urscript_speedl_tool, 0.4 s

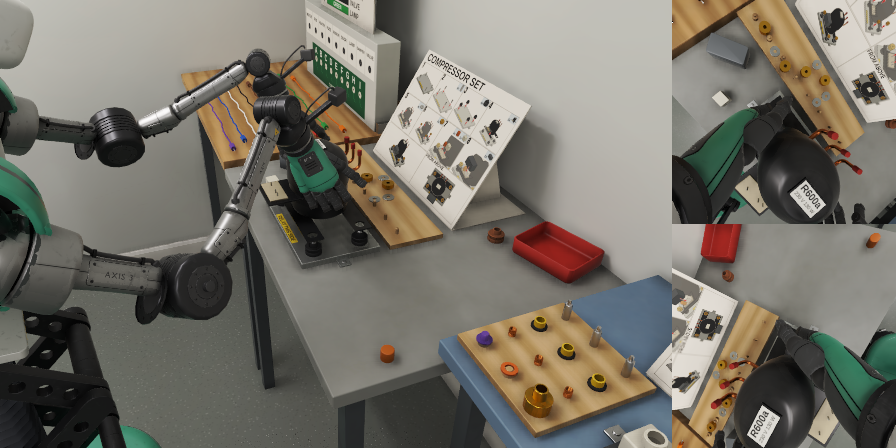R -12 535 997, 16 57 81, 43 70 -57, 0, tips 65 96 80, 24 81 104, 5 84 110, -13 79 105, -31 68 91. L -49 536 1093, 50 57 -65, -1 -75 -66, 0, tips 64 -95 80, 23 -80 104, 6 -84 111, -13 -79 107, -31 -69 91. Base. Camera 1485, 0 55 84, 100 1 0

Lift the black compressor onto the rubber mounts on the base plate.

speedl(in_tool([-0.009, 0.018, 0.013, -0.01, 0.01, 0.02]), a=5) # right
rq_move(255) # right
set_thumb([0.000, 0.000, 0.000]) # right
set_index([0.000, 0.000, 0.000]) # right
set_middle([0.000, 0.000, 0.000]) # right
set_ring([0.000, 0.000, 0.000]) # right
set_little([0.000, 0.000, 0.000]) # right
speedl(in_tool([-0.007, -0.019, 0.015, 0.00, 0.00, 0.00]), a=5) # left
rq_move(255) # left
set_thumb([0.000, 0.000, 0.000]) # left
set_index([0.000, 0.000, 0.000]) # left
set_middle([-0.003, -0.002, 0.000]) # left
set_ring([0.000, 0.000, 0.000]) # left
set_little([0.000, 0.000, 0.000]) # left
set_base([0.000, 0.000, 0.000])
